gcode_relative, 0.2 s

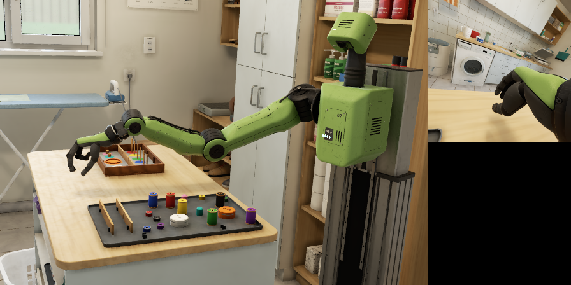R 740 -486 91, 37 -4 -93, 64 -71 29, 20, tips 15 29 124, 24 64 125, 6 64 125, -10 40 66. Base. Camera 1457 936 574, -65 -72 -24, -75 66 5

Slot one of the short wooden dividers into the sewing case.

G91 G1 X16.5 Y53.5 Z-1.7 A1.2 B2.8 C5.3 S19.9
